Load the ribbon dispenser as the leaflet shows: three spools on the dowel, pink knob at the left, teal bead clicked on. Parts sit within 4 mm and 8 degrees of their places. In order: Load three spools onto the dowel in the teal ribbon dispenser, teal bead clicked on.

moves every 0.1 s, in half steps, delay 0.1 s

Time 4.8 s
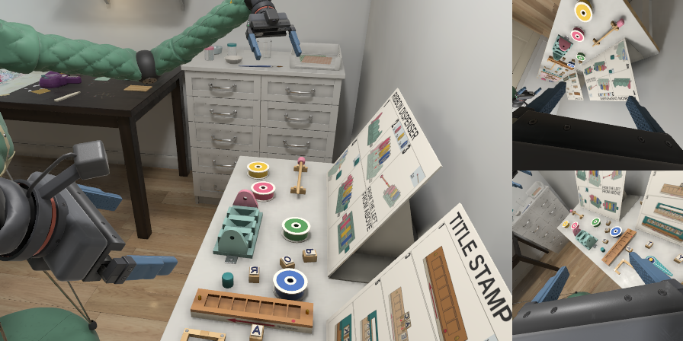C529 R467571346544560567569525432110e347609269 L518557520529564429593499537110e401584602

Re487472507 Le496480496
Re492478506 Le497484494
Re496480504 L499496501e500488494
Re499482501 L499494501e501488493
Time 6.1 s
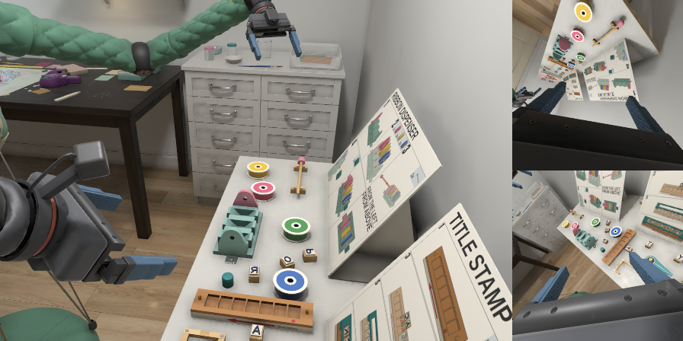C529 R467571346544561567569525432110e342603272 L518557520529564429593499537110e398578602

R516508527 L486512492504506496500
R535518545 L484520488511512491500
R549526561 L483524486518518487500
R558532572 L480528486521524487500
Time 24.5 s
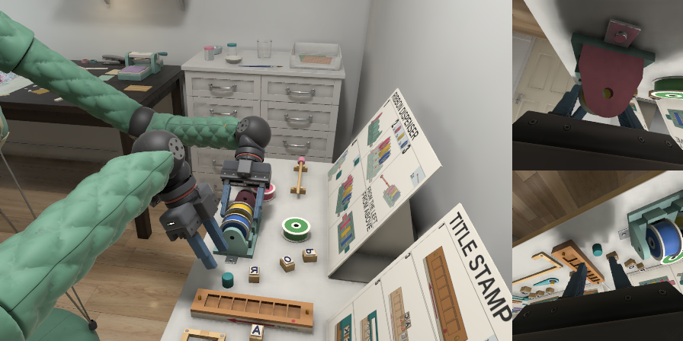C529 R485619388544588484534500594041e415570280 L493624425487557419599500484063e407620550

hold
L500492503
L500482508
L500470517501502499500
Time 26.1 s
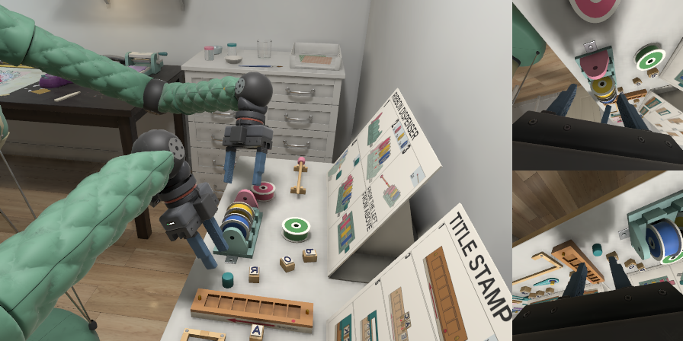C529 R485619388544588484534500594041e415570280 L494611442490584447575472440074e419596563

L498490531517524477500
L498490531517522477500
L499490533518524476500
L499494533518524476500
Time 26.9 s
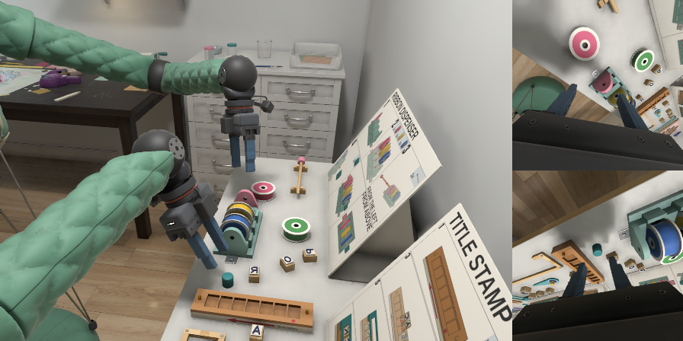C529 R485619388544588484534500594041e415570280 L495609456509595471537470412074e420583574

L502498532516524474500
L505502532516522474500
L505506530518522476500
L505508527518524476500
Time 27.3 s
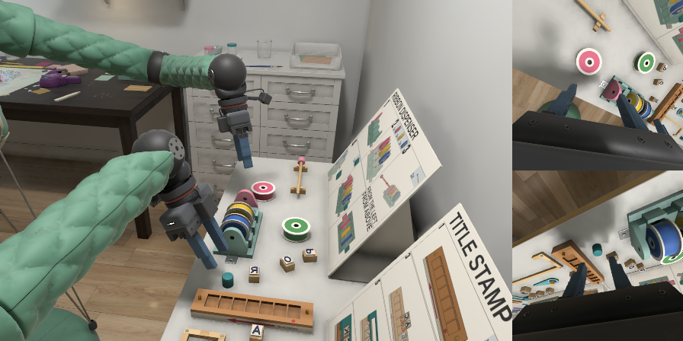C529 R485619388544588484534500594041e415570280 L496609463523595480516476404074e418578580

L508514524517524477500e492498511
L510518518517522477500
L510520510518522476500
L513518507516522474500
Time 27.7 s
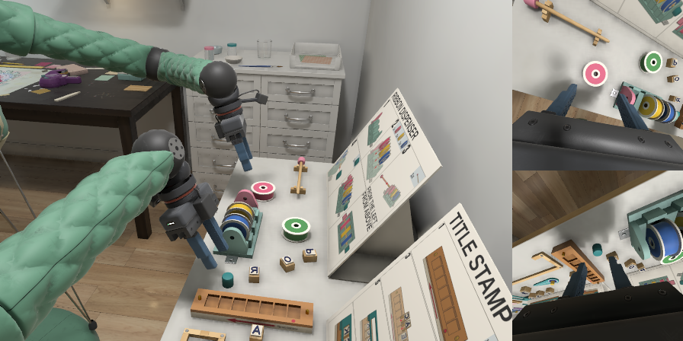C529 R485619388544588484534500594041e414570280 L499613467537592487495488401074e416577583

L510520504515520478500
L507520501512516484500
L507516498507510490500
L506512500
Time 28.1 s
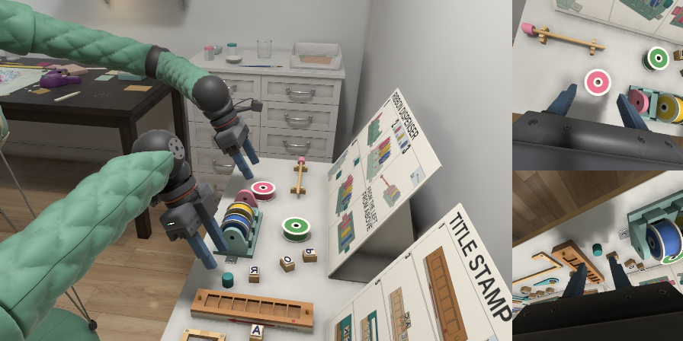C529 R485619388544588484534500594041e414570280 L501618467548587490481500402074e416577584

L501506501
hold
hold
hold
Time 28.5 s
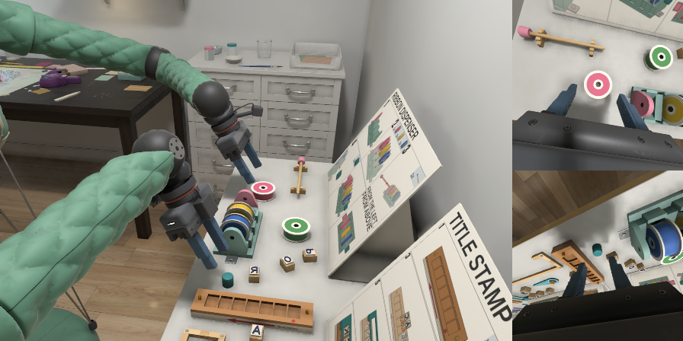C529 R485619388544588484534500594041e415570280 L502619467549587490480500402074e416577584

hold
R503504500 L503504500
R507514498 L507514498
R511530497 L515530495
R517540497 L523540497
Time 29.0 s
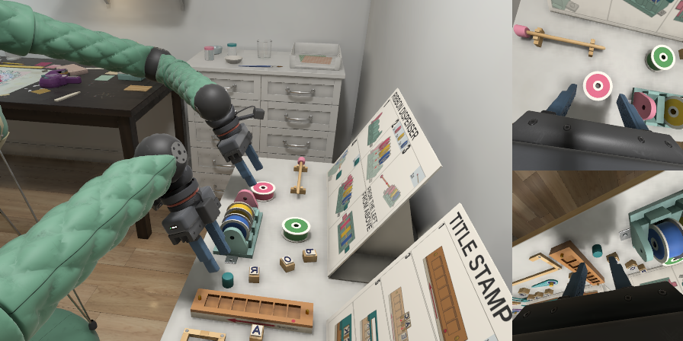C529 R487623387544588484534500594041e414571280 L504623466549587490480500402074e416579582

R514538497 L518538498
R510530498 L511530500
R504520499 L506522500499500499500
R500512500 L501514499
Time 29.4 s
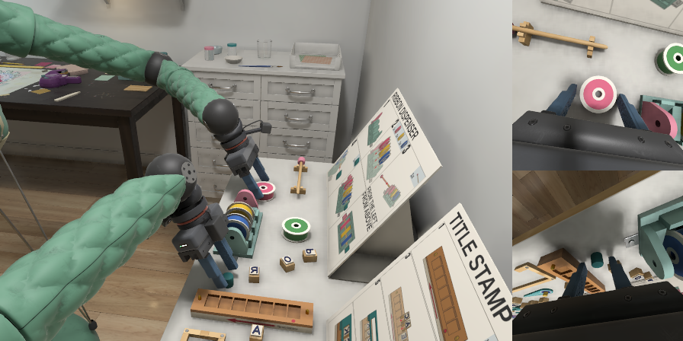C529 R490631387544588484534500594041e414574281 L508631466549587490480500402074e416582580

R499506501
hold
hold
R499496501500500500469 L499498501500500500476
hold
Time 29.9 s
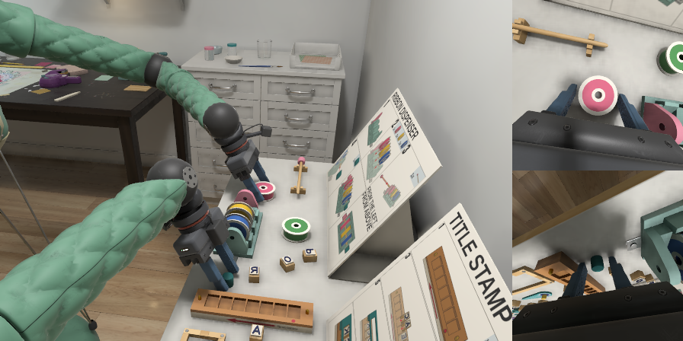C529 R490632387544588484534500594041e414574281 L508632466549587490480500402074e416582580

hold
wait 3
R497498500
hold
hold
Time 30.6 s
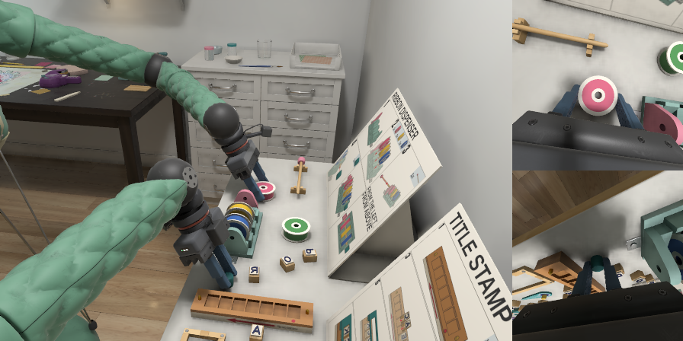C529 R490632387544588484534500594021e414574281 L508632466549587490480500402063e416582580

L496484501
L493470502499498501500
L489464503495492509500e506500494
L486466500488486516500e505504491
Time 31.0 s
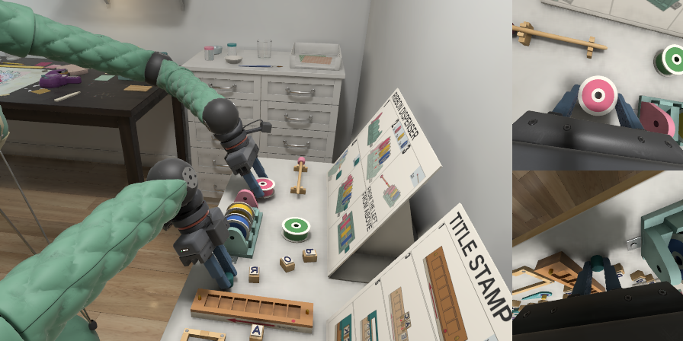C529 R490632387544588484534500594021e414574281 L507627466547588490483498402063e417581580

L486470500485482522500e507502490
L489468500482478524500
L487470499481478526500
L486470500482478524500
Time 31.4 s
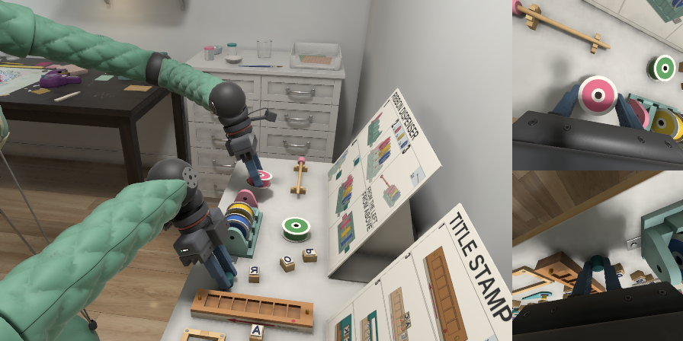C529 R490632387544588484534500594021e414574281 L505622466533593484499484401063e417581579

L487470502483478523500
L487470499482480524500
L489470495482480524500
L489468492482478524500
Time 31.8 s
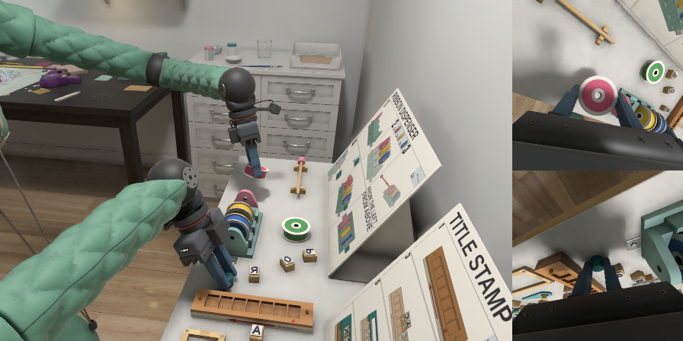C529 R490632387544588484534500594021e414574281 L502616465519595476519473406063e417582578

L487468488482478524500
L487472485483480523500
L487474482483480523500
L488476478482478524500
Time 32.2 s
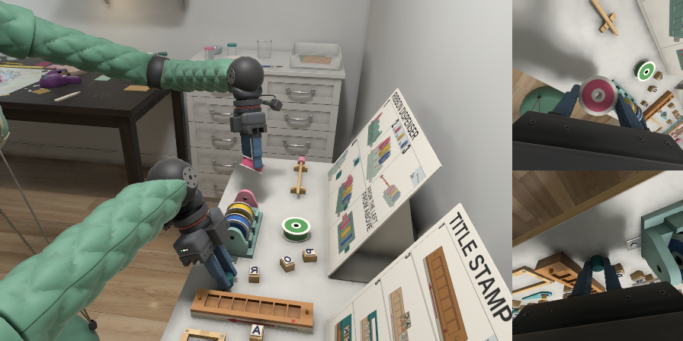C529 R490632387544588484534500594021e414574281 L500610462506594466539467414063e418584576

L488480475482478524500
L488482472482478524500e505528469
L490484471482480524500
L491488469482480524500
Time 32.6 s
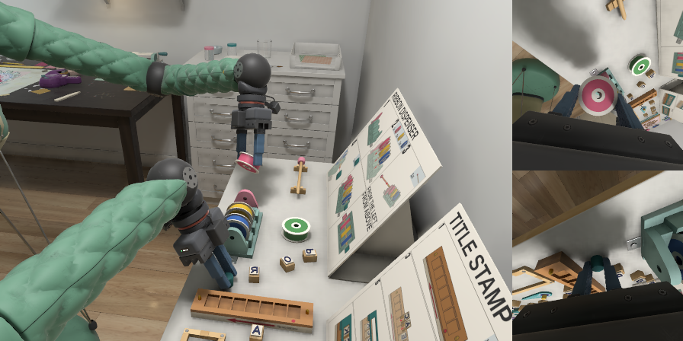C529 R490632387544588484534500594021e414574281 L498606455495589454559466427063e419589571

L491488469483478523500
L491490469483478523500
L491492469482478524500
L494494469481478523500
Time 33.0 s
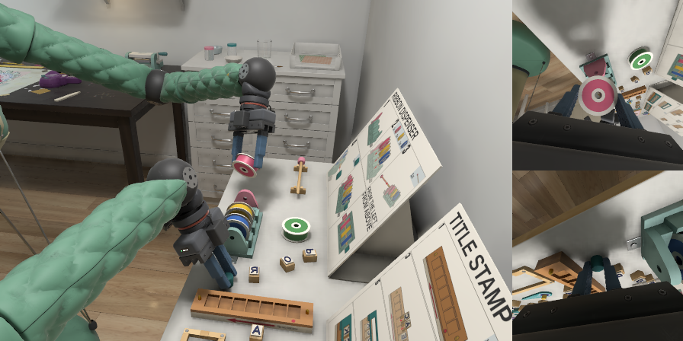C529 R490632387544588484534500594021e414574281 L496605448488581442576470442063e418594567

L492498468482478524500
L492500470483480523500
L494506472482480522500
L494510475481478523500
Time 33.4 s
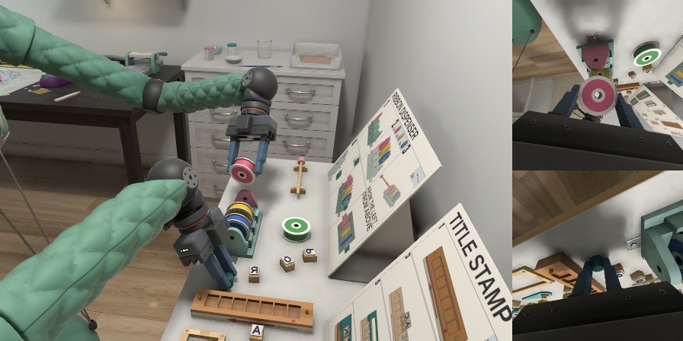C529 R490632387544588484534500594021e414574281 L495606441484570430589479459063e415602563

L495512479482478524500
L495516482482478524500
L497520486482478524500
L498522490482480522500
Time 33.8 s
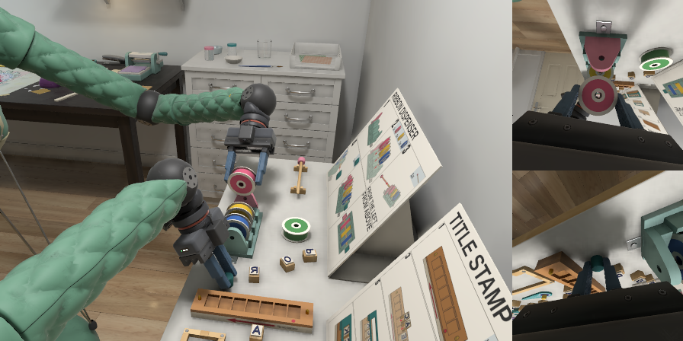C529 R490632387544588484534500594021e414574281 L495610437485557419597492476063e410611560

L498530493488484516500
L499540496493490510500
L497532497496496504500
L496520499
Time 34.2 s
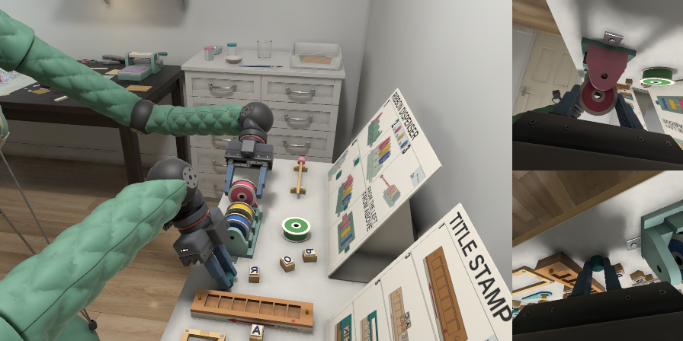C529 R490632387544588484534500594021e414574281 L495618436486550415599500484063e405617559

hold
L499500501
hold
hold
hold
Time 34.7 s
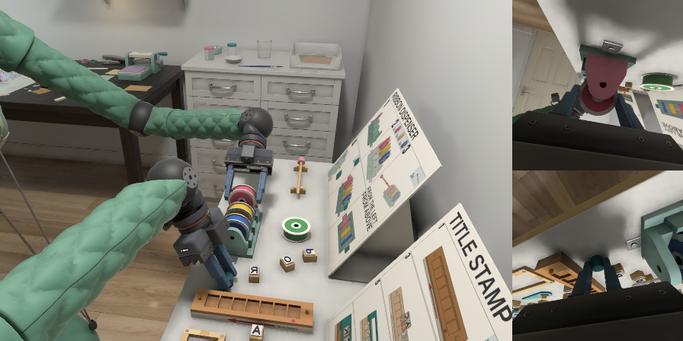C529 R490632387544588484534500594021e414574281 L495619435487550415599500484063e405618558

L497498503
L499502501
L500506500e501508484
L499508499
L497510500
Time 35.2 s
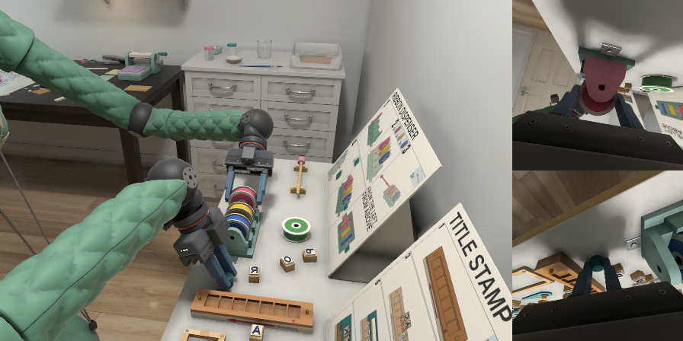C529 R490632387544588484534500594021e414574281 L495620435486550414599500484063e404619557

L497508503
L497508503
L499508501
L499506501
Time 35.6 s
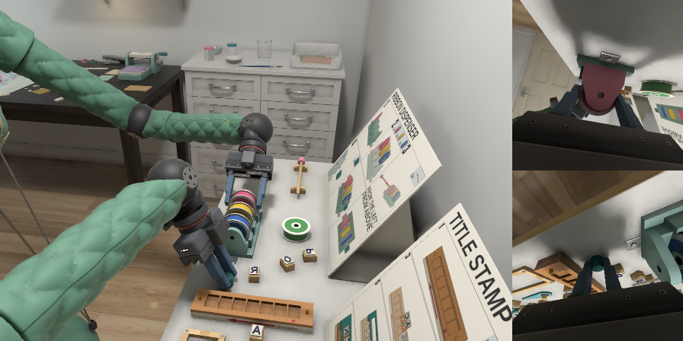C529 R490632387544588484534500594021e414574281 L495623435487550414599500484063e403620557

hold
L497500503
hold
L499496501
hold
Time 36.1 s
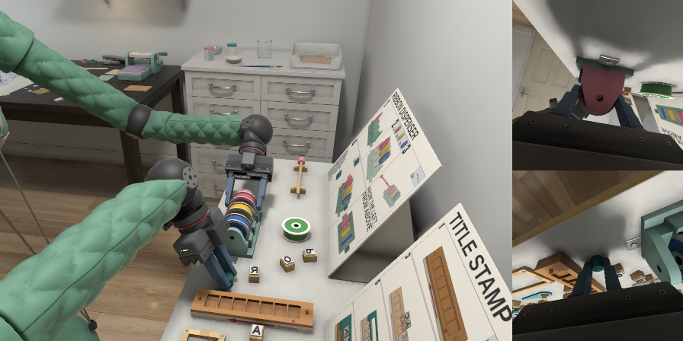C529 R490632387544588484534500594021e414574281 L495623435487550414599500484063e403620557

hold
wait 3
L497498500500500500511
hold
hold
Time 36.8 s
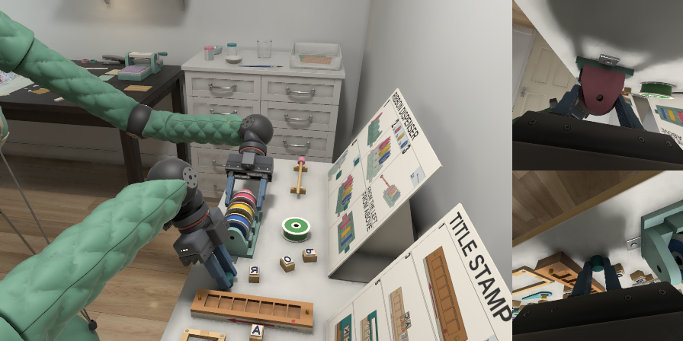C529 R490632387544588484534500594021e414574281 L495624435486550415599500484074e403620557

L497496503
R499496501 L497494503
R499484501 L499486507
R497472503501502501500 L500472517
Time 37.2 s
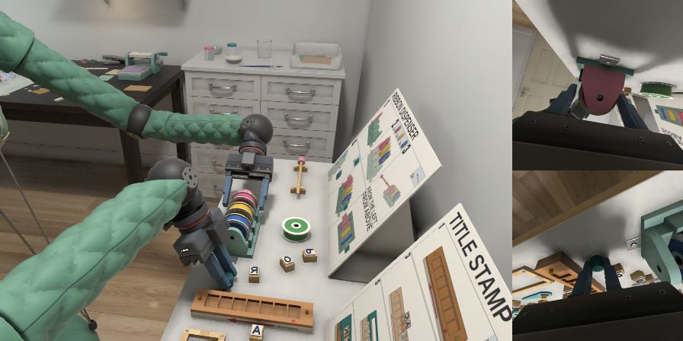C529 R490631387544588484534500594021e414574281 L495623436486550415599500484074e403620557

R494472503509506505500 L505452535506498497500
R496478504517512511500 L511440555511498494500
R496480504523518514500 L521446576518496490500
R494480506527520515500 L534458594525496485500
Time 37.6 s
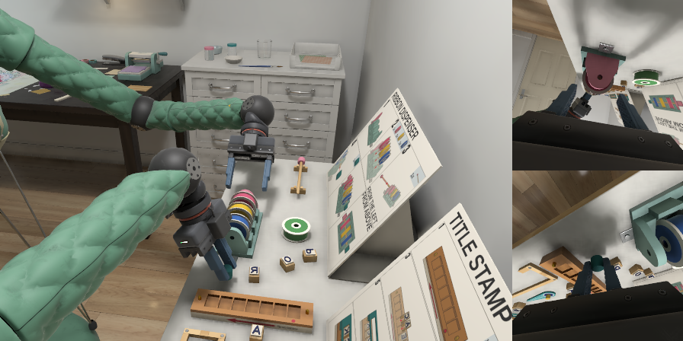C529 R490626387537593491542492590021e413572279 L498612447491557419599497486074e406611566

R492482506527520515500 L539474601528496482500
R493482504526520516500 L540482602529496484500
R494482506526518516500 L543486605528494485500
R494480506526518516500 L546488608529494484460
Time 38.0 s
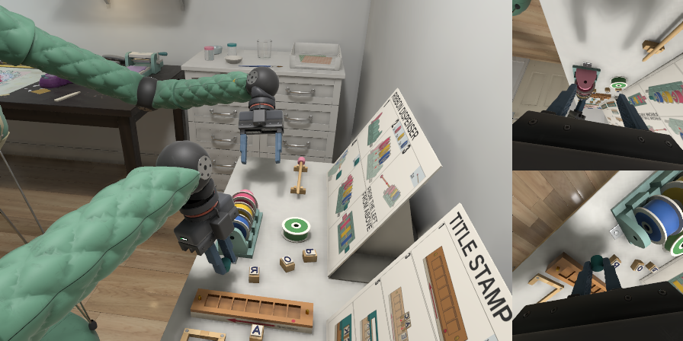C529 R489623388525597506557480580021e410569277 L508608469501574432598487488074e408598578

R494480506526520516500 L544494604529494484460
R494480506527520515500 L546492605529494484460
R494480506527520515500 L546494605529496484471e506460523
R496478504527520515500 L547498607529496484500e506466517
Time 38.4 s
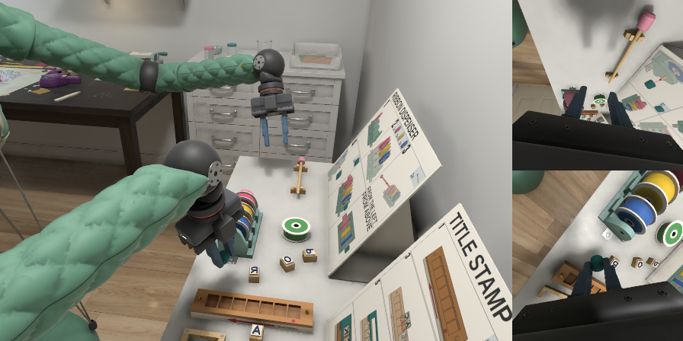C529 R488619389516596522570473566021e407567274 L519607492513586450597478488034e408588586

R496480504526518516500 L552510602529494484500
R494480503526518516500 L553522592527494484500
R496482499527520515500 L544540559524496487500
R496482496527520515500 L533552523518496490500
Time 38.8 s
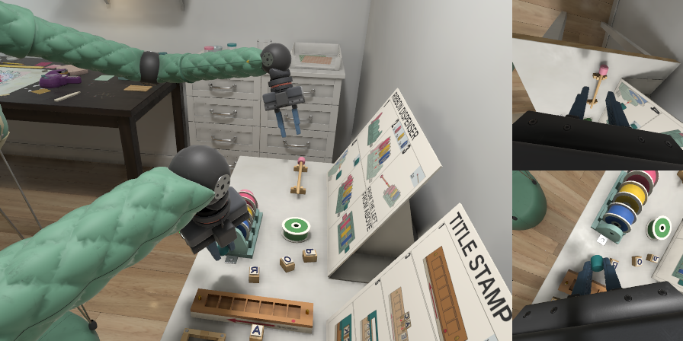C529 R488616390509592539582471549021e402564270 L530613510525591468594470486032e408583590

R494490494527518515500 L518544501511498494500
R496496493526518516500 L507524496
R497502494526520516500 L500508497
R497504497527520515500
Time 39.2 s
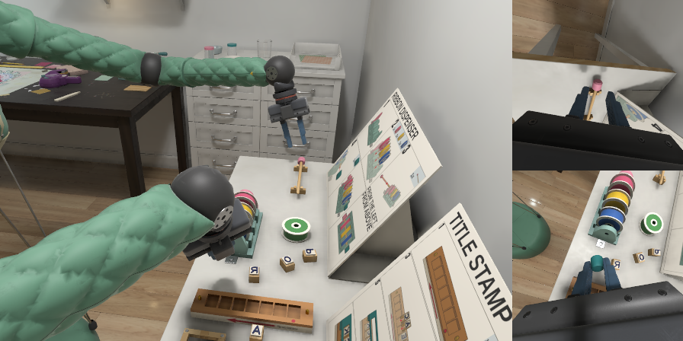C529 R487615388506583556591473530021e396561266 L533619510527592473594468485032e409584588

R496508501527520515500 L497498500
R499508504526520516500
R500508508526520516500
R500508511527518515500
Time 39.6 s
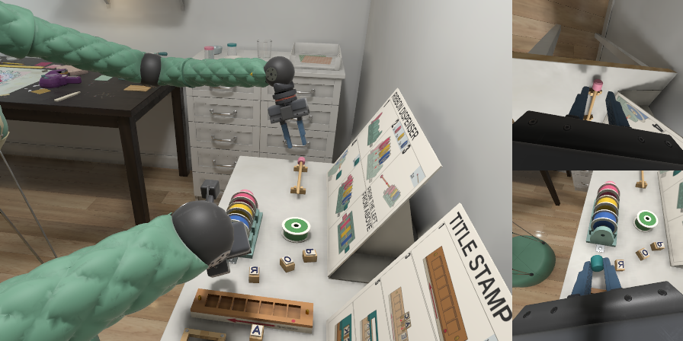C529 R487618389506571571598481511021e392561264 L533620510527592473594468485032e409584588

R500508514526518514500
R500506514524520515500
R499504516526520516500
R500504517527520515500
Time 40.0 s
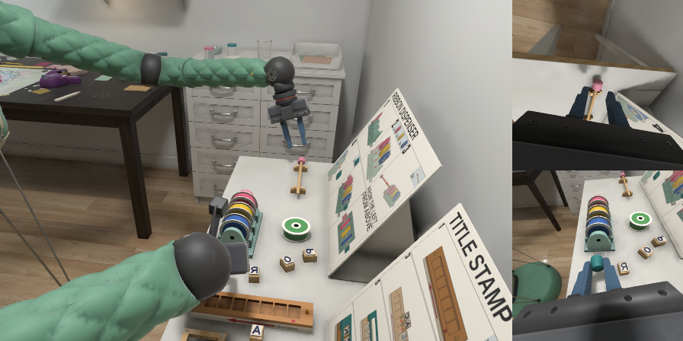C529 R488620392510557582599492494021e389563264 L533620510527592473594468485032e409584588

R503508520521516512500
R503510523514510508500
R502510521507506504500
R500508517
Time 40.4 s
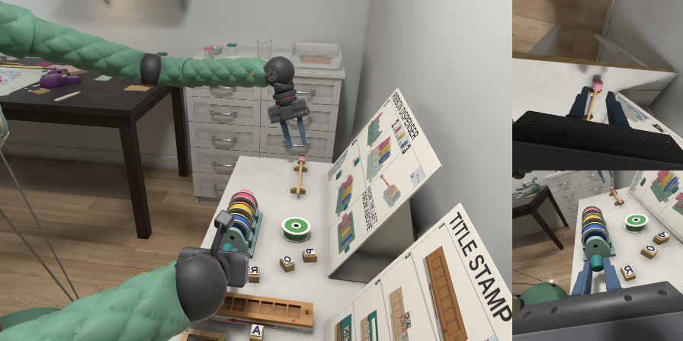C529 R489622396513547587599500485021e389569265 L533620510527592473594468485032e409584587

R499502510
hold
R496496501
hold
